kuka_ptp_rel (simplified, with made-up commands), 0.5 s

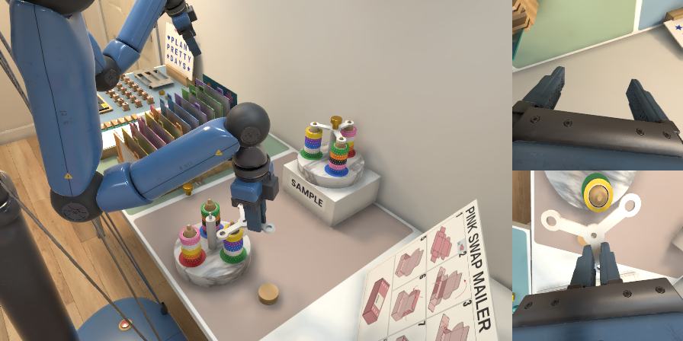R joints 29 -14 133 0 -114 31, 306 -343 1032, 6 -4 -100, 87 49 3, 13. L joints 15 20 115 0 -108 -40, 574 350 1166, 44 11 -89, 36 89 29, 94. Torso joints 832. Base. Camera -50 -795 1573, 50 64 -58, 79 -61 1

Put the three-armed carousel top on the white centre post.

R: PTP_REL {A1 -15.81, A2 -7.66, A3 5.16, A4 -0.04, A5 -0.23, A6 15.83}
R: GRIP(8.5)
L: PTP_REL {A1 -0.01, A2 0.08, A3 -0.21, A4 -0.01, A5 0.09, A6 0.01}
